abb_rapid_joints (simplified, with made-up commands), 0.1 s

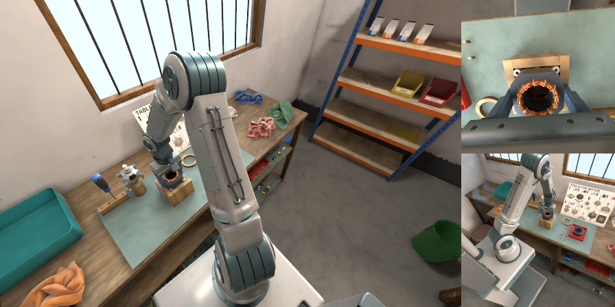R joints 19 34 22 116 -22 35 10, 511 -7 125, -1 0 -100, -15 99 0, 80. Torso joints 590. Base. Camera -14 100 781, 53 -43 -73, -63 -77 0
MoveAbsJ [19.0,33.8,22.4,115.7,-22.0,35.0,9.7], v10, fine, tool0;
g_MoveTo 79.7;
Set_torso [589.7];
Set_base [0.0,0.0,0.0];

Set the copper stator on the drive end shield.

MoveAbsJ [18.9,33.9,22.3,115.8,-22.1,34.8,9.8], v30, fine, tool0;
g_MoveTo 69.7;
Set_base [0.1,0.0,0.0];
